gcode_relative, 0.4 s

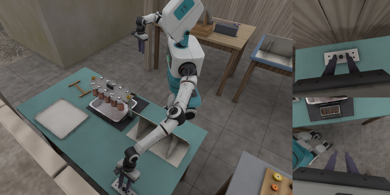R 340 -270 304, 0 0 -100, 57 -82 0, 33. L 479 748 33, 24 29 -93, 77 -64 0, 38. Base. Camera 362 1102 1091, -3 -71 -70, -100 5 -1

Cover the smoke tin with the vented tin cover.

T2 G91 G1 X0.5 Y1.9 Z-5.8 A0.0 B0.0 C0.0 S0.0
